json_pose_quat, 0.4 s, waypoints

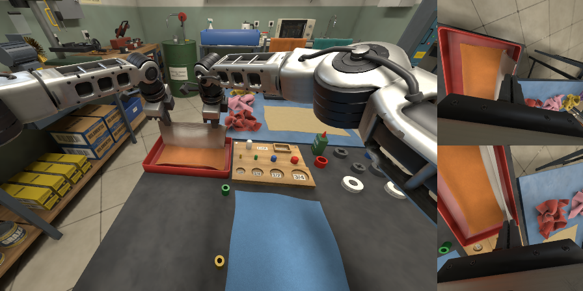R 622 14 132, 34 -4 -94, 93 -10 35, 2. L 639 183 132, 35 -3 -94, 93 -9 35, 2. Base. Head 0 39. Camera 126 0 438, 78 0 -63, 0 -100 0
{"right": {"position": [0.622, 0.014, 0.132], "rotation": [0.131, 0.731, 0.660, 0.117], "gripper": 0.002}, "left": {"position": [0.639, 0.183, 0.132], "rotation": [0.129, 0.729, 0.661, 0.121], "gripper": 0.002}, "base": [0.000, 0.000, 0.000], "head": [0.000, 0.681]}

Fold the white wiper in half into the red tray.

{"right": {"position": [0.596, 0.016, 0.111], "rotation": [0.128, 0.732, 0.661, 0.108], "gripper": 0.000}, "left": {"position": [0.612, 0.186, 0.110], "rotation": [0.122, 0.730, 0.664, 0.111], "gripper": 0.001}, "head": [0.002, 0.681]}
